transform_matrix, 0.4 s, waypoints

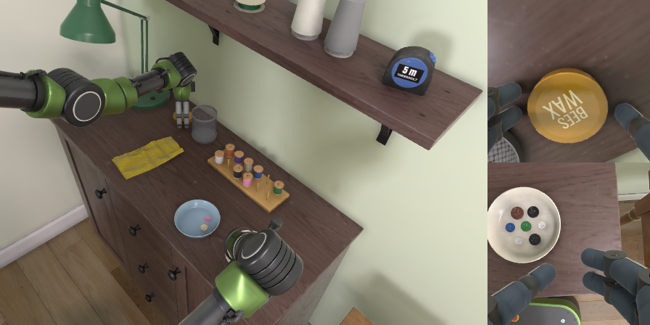R 533 -160 122, 36 4 -93, 15 -99 1, 22, tips 0 -20 145, 12 19 147, -12 19 147. L 734 458 18, 0 -1 -100, 53 85 0, 82, tips 0 50 146, 12 -49 147, -12 -49 147. Camera 229 -405 823, 48 51 -72, 78 -62 8
right matrix: 0.923 0.145 0.357 0.533 0.139 -0.989 0.045 -0.160 0.359 0.008 -0.933 0.122; gripper: 0.022; thumb: 0.000 -0.020 0.145; index: 0.012 0.019 0.147; middle: -0.012 0.019 0.147
left matrix: -0.849 0.529 0.000 0.734 0.529 0.849 -0.005 0.458 -0.003 -0.004 -1.000 0.018; gripper: 0.082; thumb: 0.000 0.050 0.146; index: 0.012 -0.049 0.147; middle: -0.012 -0.049 0.147

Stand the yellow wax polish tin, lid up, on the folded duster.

right matrix: 0.923 0.146 0.357 0.532 0.139 -0.989 0.045 -0.160 0.360 0.008 -0.933 0.123; gripper: 0.023; middle: -0.012 0.020 0.147
left matrix: -0.849 0.528 0.000 0.734 0.528 0.849 -0.005 0.458 -0.003 -0.004 -1.000 0.018; gripper: 0.069; thumb: 0.000 0.043 0.146; index: 0.012 -0.041 0.147; middle: -0.012 -0.041 0.147
